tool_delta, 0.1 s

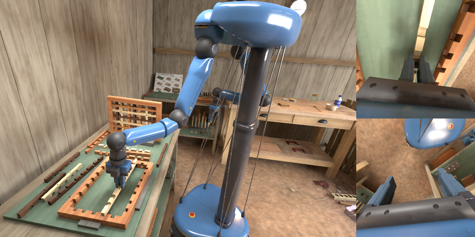R 314 530 1295, 0 100 0, -62 0 -78, 94. L -224 588 612, 0 100 2, 99 0 -15, 13. Base. Camera 1472, 2 38 92, 100 -6 0

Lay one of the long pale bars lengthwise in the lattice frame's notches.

R500501500 L500501516501498500487 B500500500
